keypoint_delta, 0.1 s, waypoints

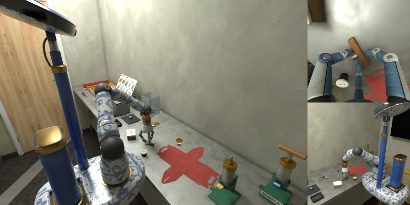R -61 754 1010, 1 100 0, 98 -1 -22, 42, tips 0 -29 146, 25 14 146, -25 15 146. Base. Camera 789, -1 40 92, 100 2 0

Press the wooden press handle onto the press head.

R500518500496500502504500498t500499500i500500501m499500500 B500500500
